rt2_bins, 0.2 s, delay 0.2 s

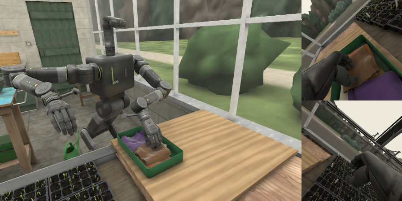R 383 -533 1058, 56 -12 -82, 80 -19 57, 30, tips 15 24 124, 21 69 126, 4 69 126, -12 70 122, -27 72 109. L 460 -185 824, 10 -3 -99, -95 31 -10, 34, tips 15 -22 125, 21 -71 125, 4 -72 125, -13 -72 121, -28 -74 109. Base. Camera 963 -796 1379, -58 73 -36, 79 61 -4

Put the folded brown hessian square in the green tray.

0 128 128 128 128 128 128 176 128 128 128 128 128 128 128 128 128 128 128 128 128 128 128 128 128 137 128 128 128 165 128 128 128 128 128 128 128 128 128 128 128 128 128 128 128 128 128 128
